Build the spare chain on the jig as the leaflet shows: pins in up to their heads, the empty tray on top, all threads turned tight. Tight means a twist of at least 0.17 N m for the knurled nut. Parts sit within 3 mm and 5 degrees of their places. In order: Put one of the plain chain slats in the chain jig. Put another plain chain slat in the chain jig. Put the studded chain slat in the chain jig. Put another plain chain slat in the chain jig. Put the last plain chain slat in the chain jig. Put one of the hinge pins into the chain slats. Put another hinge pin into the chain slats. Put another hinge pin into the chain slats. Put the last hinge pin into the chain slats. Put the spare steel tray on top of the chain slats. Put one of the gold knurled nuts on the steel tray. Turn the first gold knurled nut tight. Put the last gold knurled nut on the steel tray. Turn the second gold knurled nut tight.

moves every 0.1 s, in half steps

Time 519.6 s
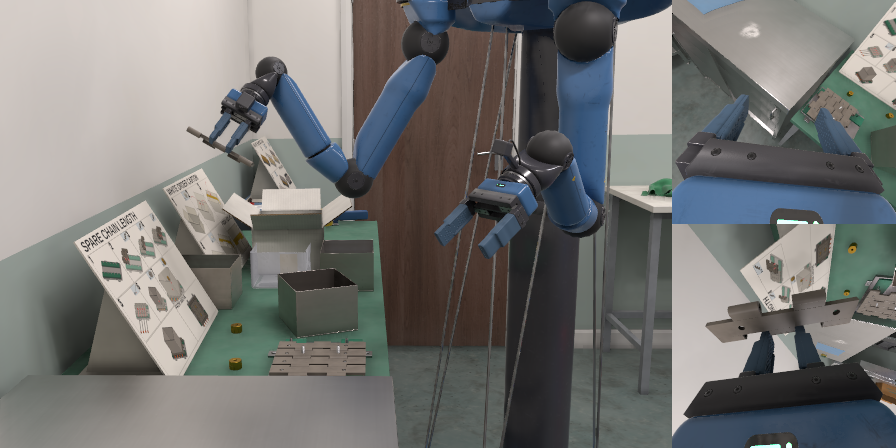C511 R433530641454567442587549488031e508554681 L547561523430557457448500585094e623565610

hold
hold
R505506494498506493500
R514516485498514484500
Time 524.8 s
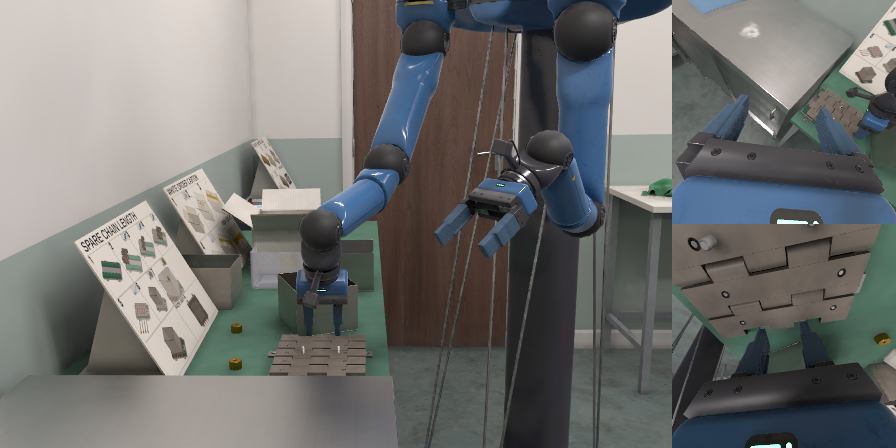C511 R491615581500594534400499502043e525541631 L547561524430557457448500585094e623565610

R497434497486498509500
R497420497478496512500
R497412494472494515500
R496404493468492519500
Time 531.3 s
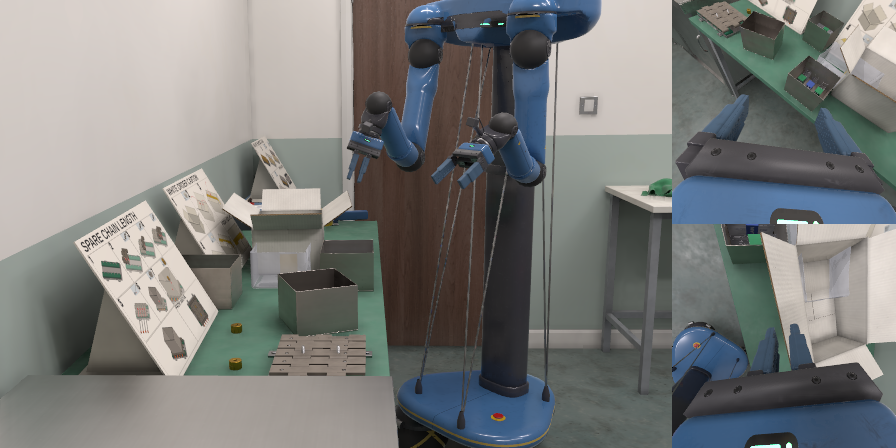C511 R509565758467591475406466500019e557557831 L569561703430557457448500585094e645565789

R477476545491498497500
R465468566487498493500
R456466585484498493500
R451468596483498492500
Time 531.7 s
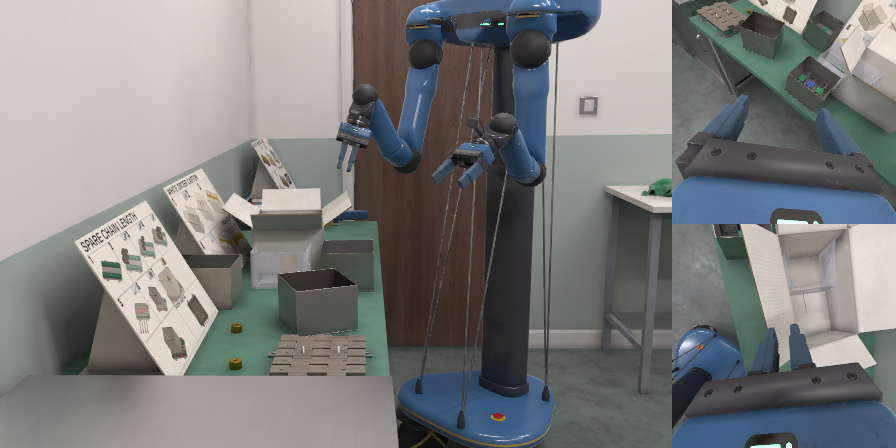C511 R501559774472589465404471502019e555560839 L569561703430557457448500585094e645565789

R447476601483500492500
R447488601483500492500
R447496601483498492500
R445498602483498495500
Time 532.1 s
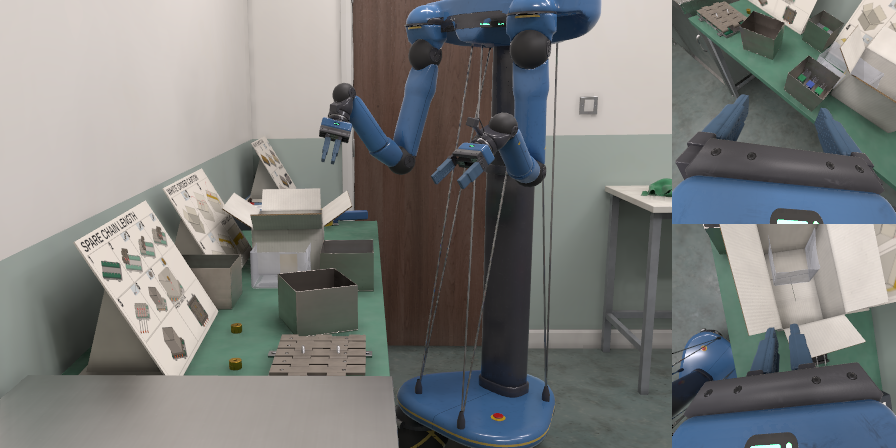C511 R489556797478585452403477505019e552562852 L569561703430557457448500585094e645565789

R450506601484500493500
R452518595484498491500
R457540581485498489500
R465564566487498488500
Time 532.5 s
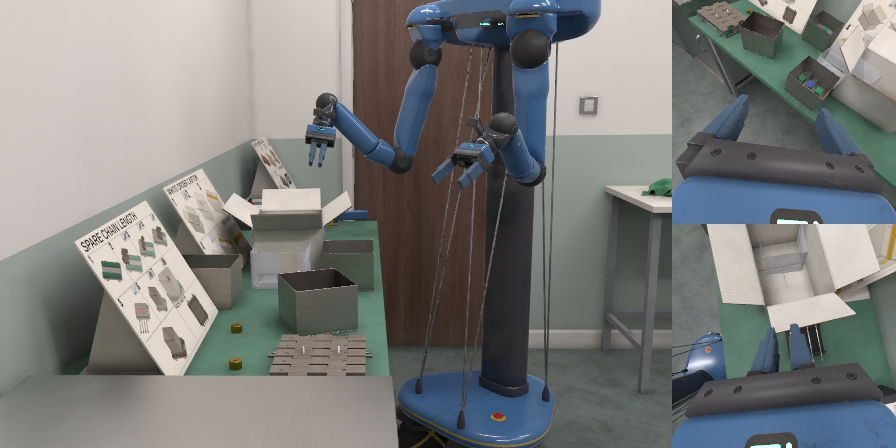C511 R479562817485580441401485506019e552563861 L569561703430557457448500585094e645565789

R473588552485498489500
R477602542486498492500
R480608539486498492500
R481608537484498491500
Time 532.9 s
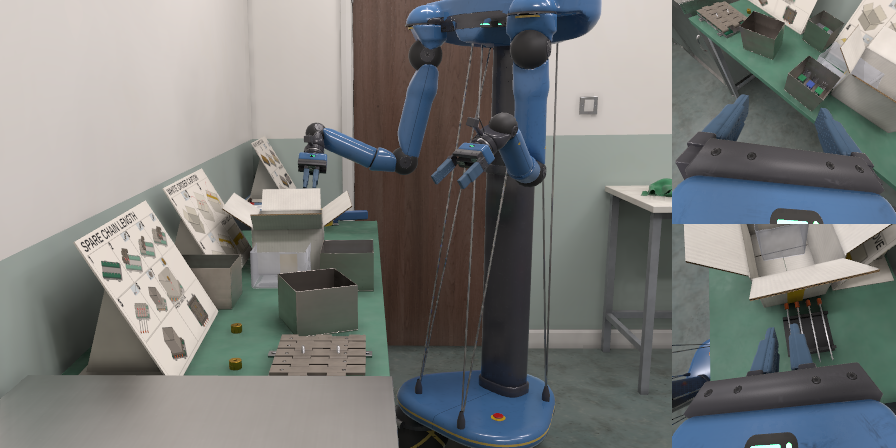C511 R474585826492572431400494505019e556564865 L569561703430557457448500585094e645565789

R483608536484498491500
R481602529487500493500
R483586509490500496500
R488570486493500496500
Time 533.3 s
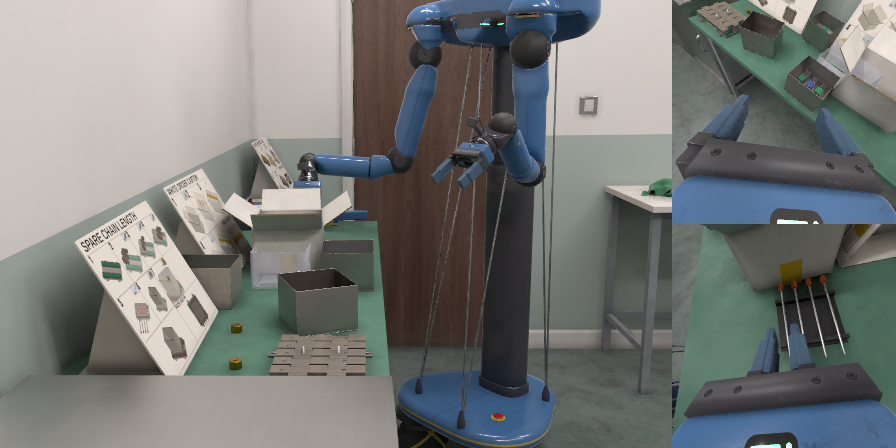C511 R471606830496565424400499504019e553563867 L569561703430557457448500585094e645565789

R495550468497500497500
R497532459500500500500
R499518466
R501508479
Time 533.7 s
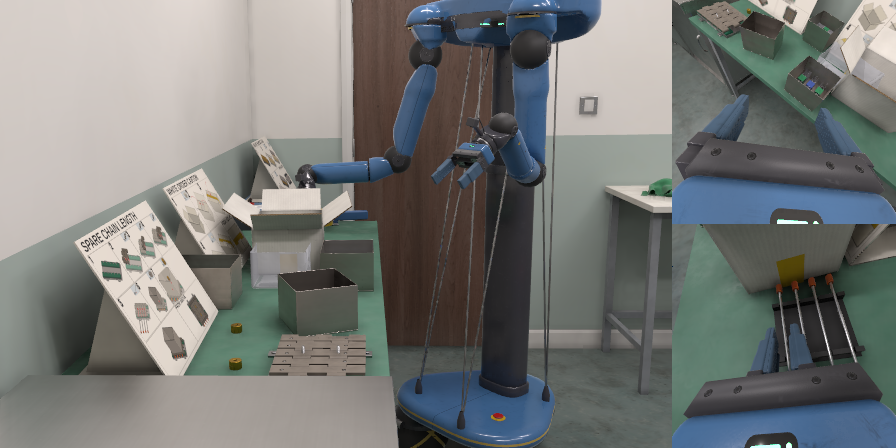C511 R470613823497564424400500504019e551562866 L569561703430557457448500585094e645565789

R501502490
hold
hold
R500500500
hold
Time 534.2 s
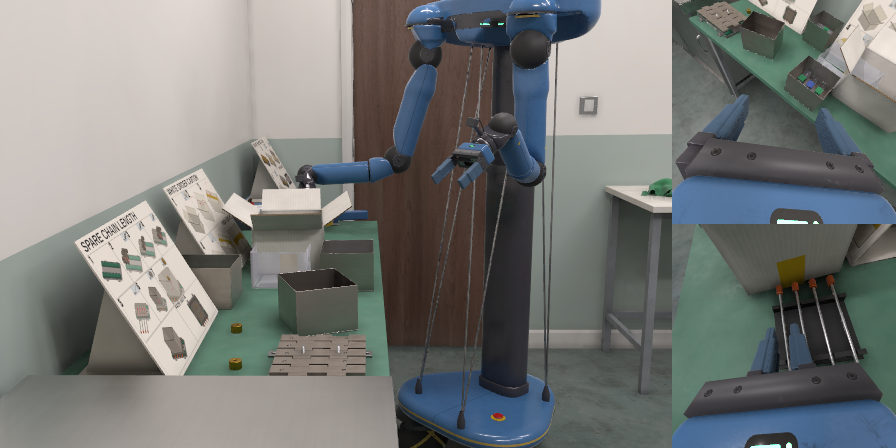C511 R470613822497564424400500504019e551562866 L569561703430557457448500585094e645565789

R500502494
R501506487
R501514479
R500518470
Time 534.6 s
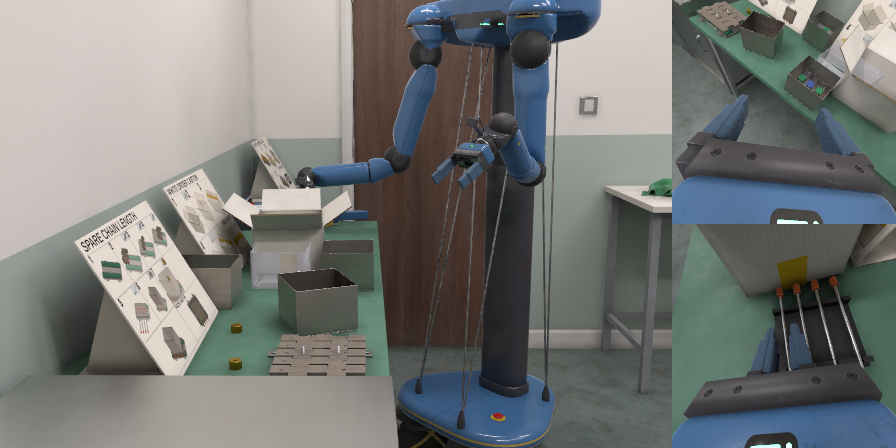C511 R470616818497564424400500504019e550562865 L569561703430557457448500585094e645565789

R501520473
R501522479
R500516489
R500508497
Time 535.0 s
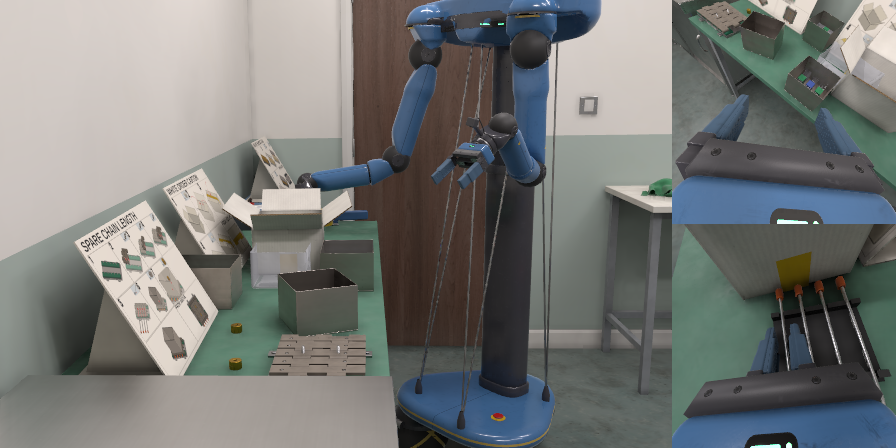C511 R470620814497564424400500504019e549562864 L569561703430557457448500585094e645565789

R500504500
hold
hold
R501498499500500500481
hold
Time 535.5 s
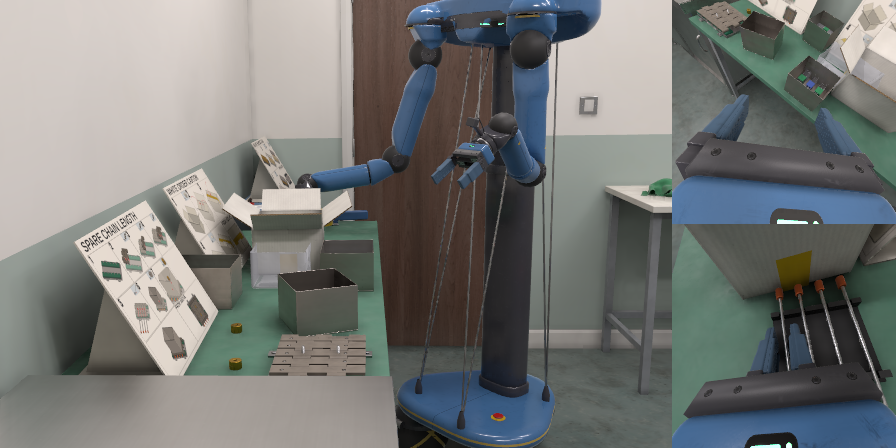C511 R470620814497564424400500504019e549562864 L569561703430557457448500585094e645565789

hold
hold
hold
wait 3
R500494503
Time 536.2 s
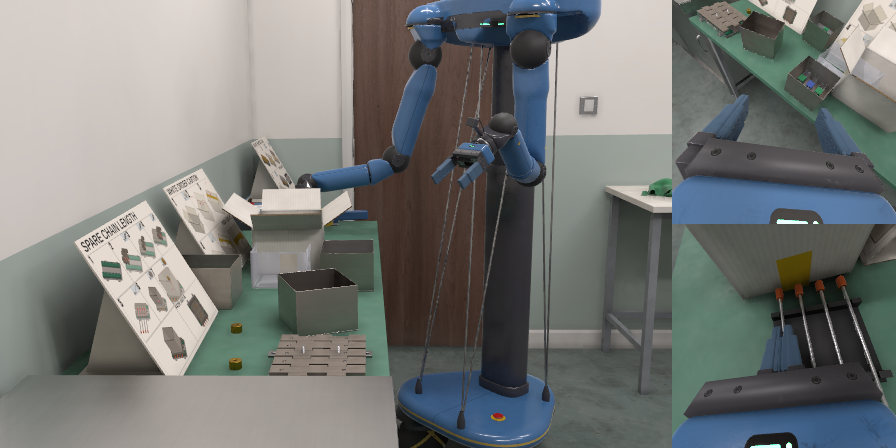C511 R470620814497564424400500504003e549562864 L569561703430557457448500585094e645565789

R500488508
R501480520
R501472531
R501470545
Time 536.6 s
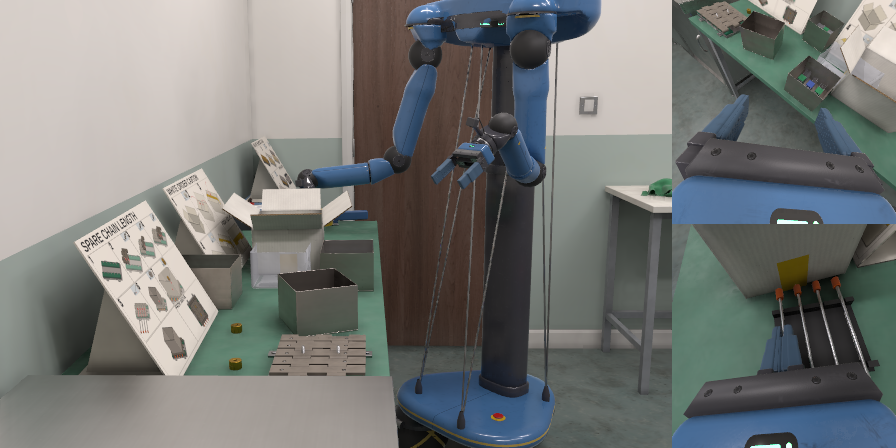C511 R470616818497564424400500504003e551562865 L569561703430557457448500585094e645565789

R503470555
R509474555500496500500
R517478546500492500500
R535488521503480500500
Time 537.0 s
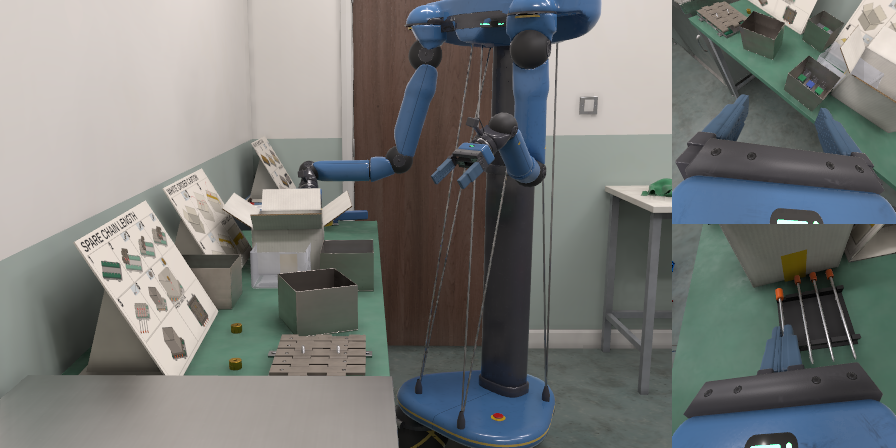C511 R472611829498564424400500502003e552563867 L569561703430557457448500585094e645565789

R555500497506466500500
R578510469506454500500
R593516450503446500500
R596522444497444497500
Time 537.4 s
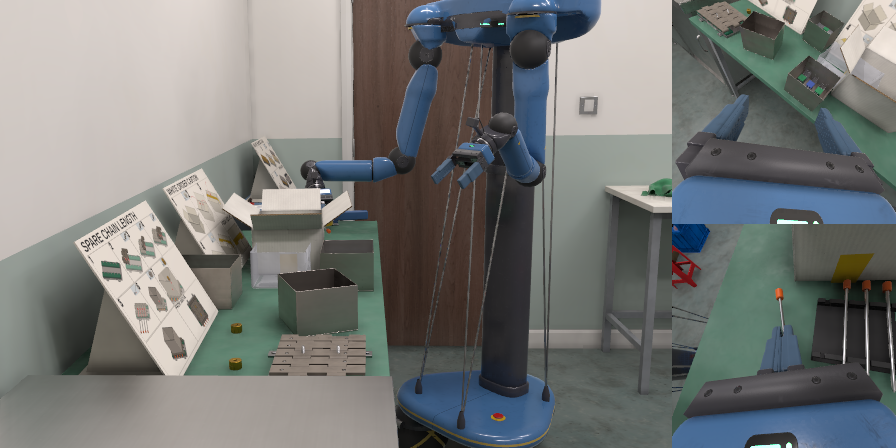C511 R489612824523567430405500469003e555563865 L569561703430557457448500585094e645565789

R589524449493446496500
R568526462493458496500
R546528474494472497500
R524522486496486499500
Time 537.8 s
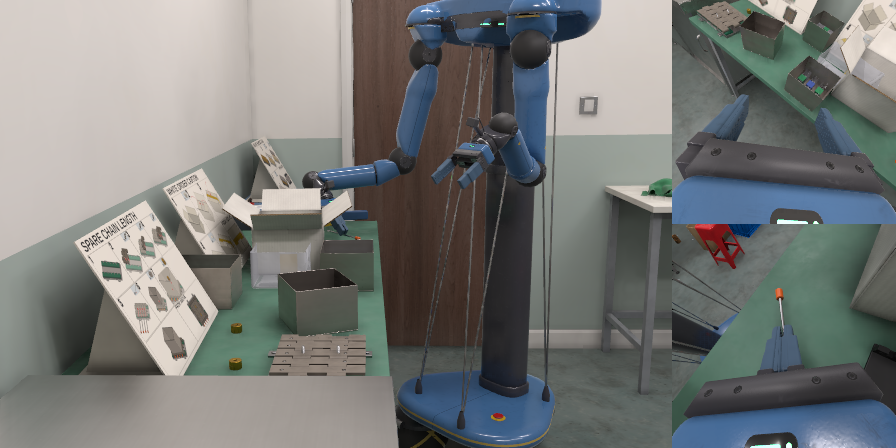C511 R504618815546563438420500440003e554563863 L569561703430557457448500585094e645565789

R510516495499496499500
R503508500
R500502500
hold
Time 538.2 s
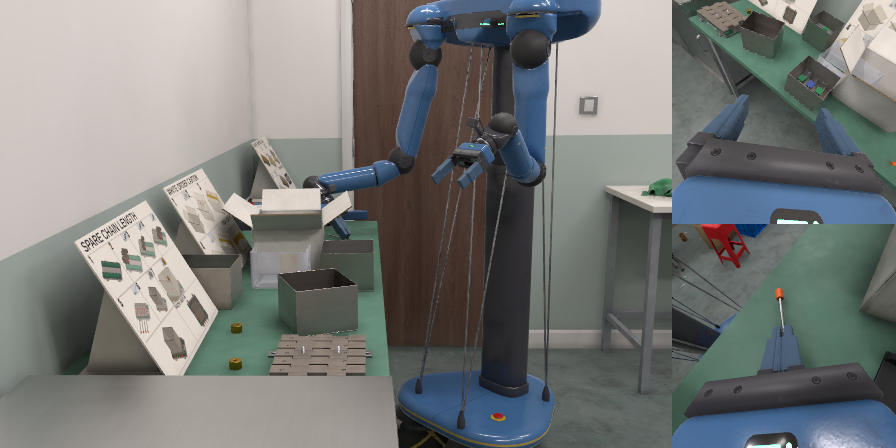C511 R505620815548562438421500439003e554563862 L569561703430557457448500585094e645565789

hold
R500502500
R500504500
R500508500
R499510499
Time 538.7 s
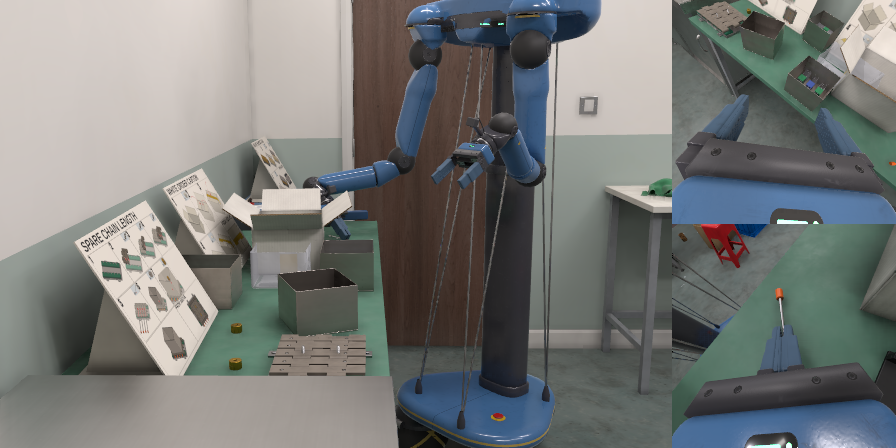C511 R505621815548562438421500439003e553563862 L569561703430557457448500585094e645565789

R499508499
R500506500
hold
hold
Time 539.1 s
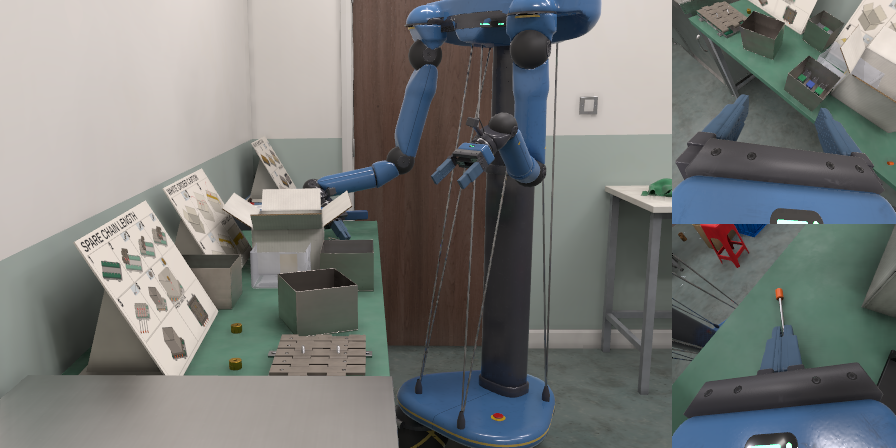C511 R505622815548562438421500439003e553563862 L569561703430557457448500585094e645565789

R500500500500500500516 L495506511500504497460
R500498500 L487512526501510493460
R500490500 L472524548502518489460
R501478499 L461534568501526484500
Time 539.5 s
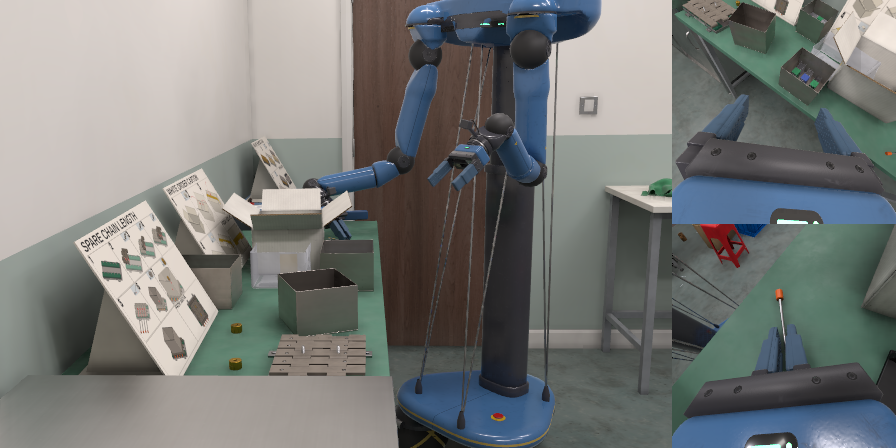C511 R505622815548562438421500439019e553563862 L565564709430561463454502589094e646565789

R503456500 L452544586502534480500
R500436500 L447548598504540481500
R497420500500506506500 L445550602505544483500
R496410499499514513500 L445550602505544486460
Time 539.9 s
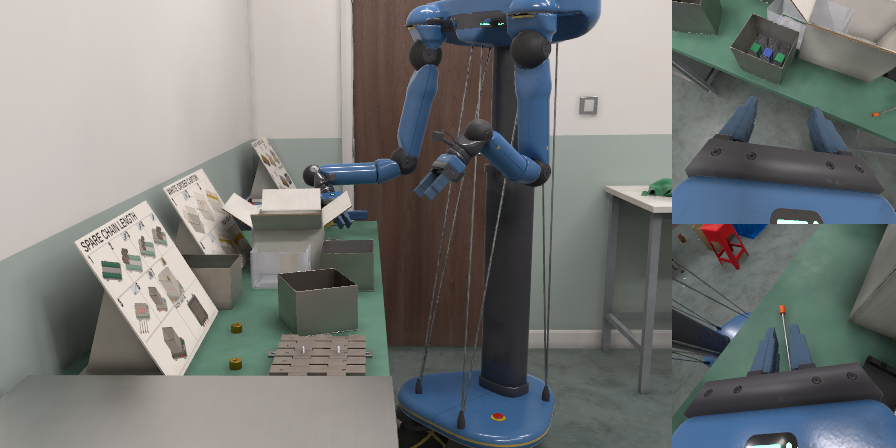C511 R505608815545564437420498440019e557564863 L554574730432572484482505598064e648565787

R494410497499520513500 L445548602505544489462
R489416498502524510500 L445548602507546493500
R483428501507530504500 L445546602507546496500
R477440501514534497500 L443546602507546498500
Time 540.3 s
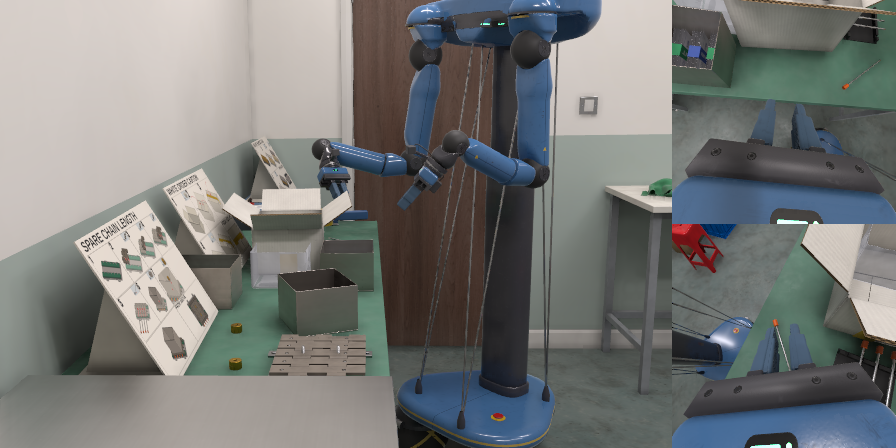C511 R502590814528569433410493456019e564565864 L542585752436577509516502599026e646565783

R472450501518540492500 L443546602507546501500
R469458501518546492500 L444544601509546505500
R469460501513556498500 L445544602509546508500
R466458501506564505500 L447544601509544511500
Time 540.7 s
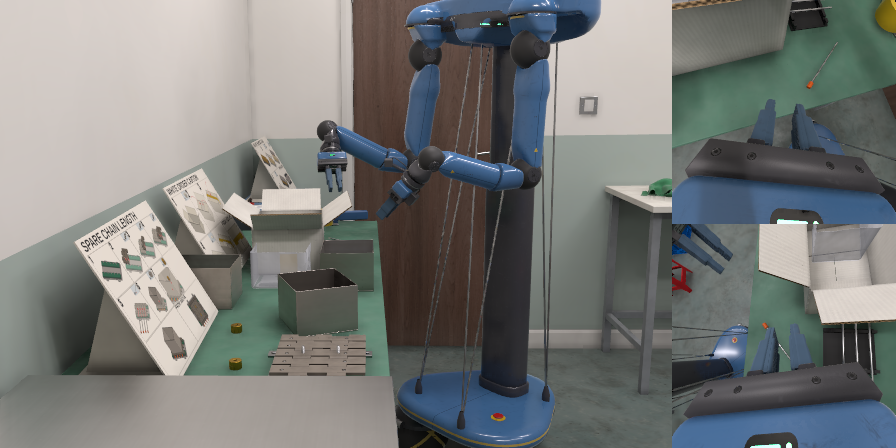C511 R496581815511576436401501485019e565565864 L531595773442575532546498589026e638565779

R466456501497566509500 L447542601512544514500
R465454503490566510500 L448540597512540517500
R463454501485564510500 L455540581510534515500
R463454501479560511500 L464536562509526514500
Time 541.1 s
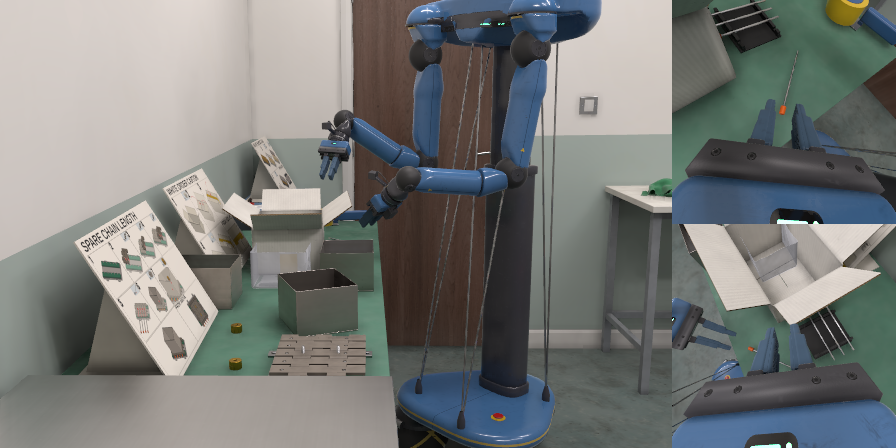C511 R489571815473573438406495535019e575565865 L520605795449566555572498570026e627564778

R468456502476554511500 L476528540506516511500
R476462502476546508500 L488518519503508506500
R484472502482532508500 L495508506
R492484500489518506500
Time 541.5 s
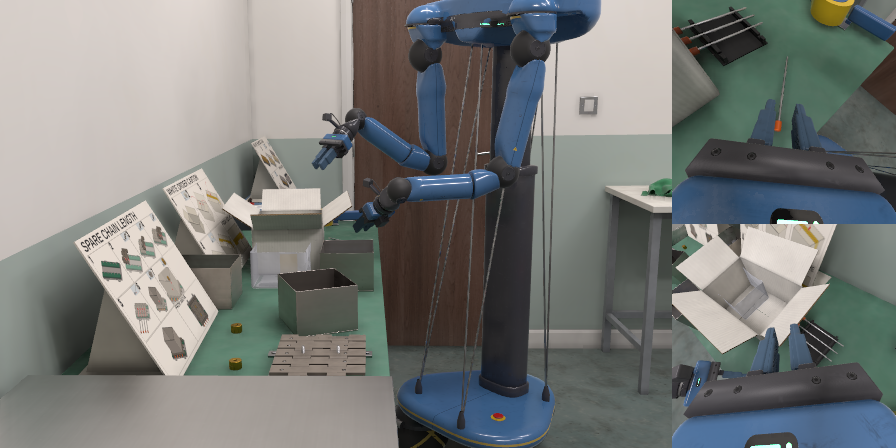C511 R482562815444560443428499570019e583565868 L515611803452561563579500561026e622563777

R494492500494508503500
hold
hold
hold
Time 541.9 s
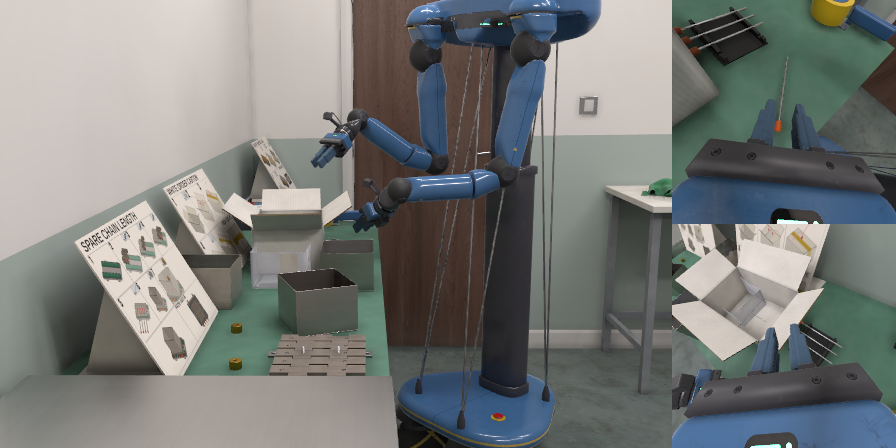C511 R481561816441557444431500572019e584565868 L515611802451561563579500561026e622563777

hold
hold
L501506499
L500514500
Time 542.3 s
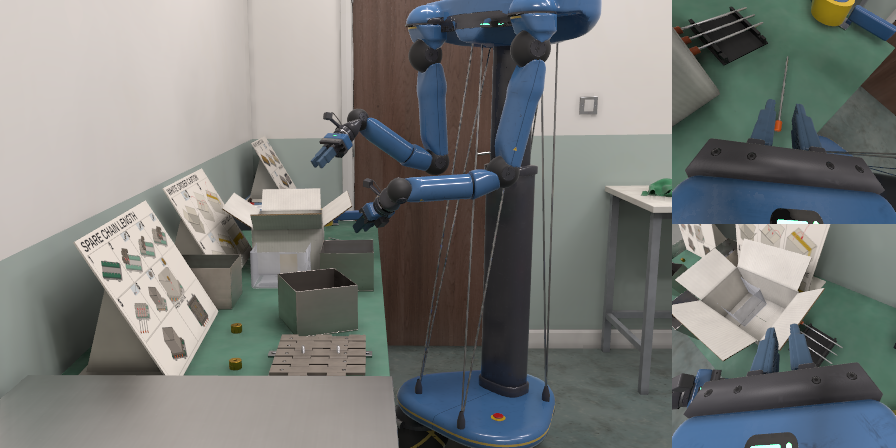C511 R481561816441557443431500572019e584565868 L515611802451561563579500561026e622563777

L500526500
L501536501
L500536500
L500532500
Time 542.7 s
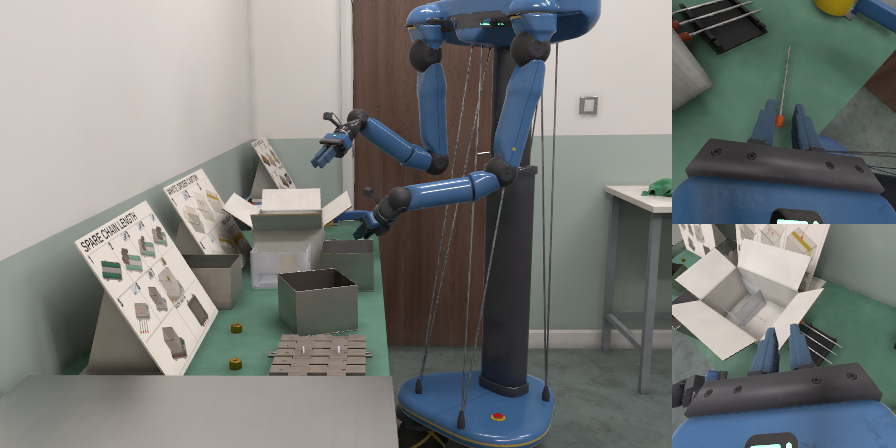C511 R481561816441557443431500572019e584565868 L515618803451561563579500561026e620563777

L500522500
L500512500
hold
hold
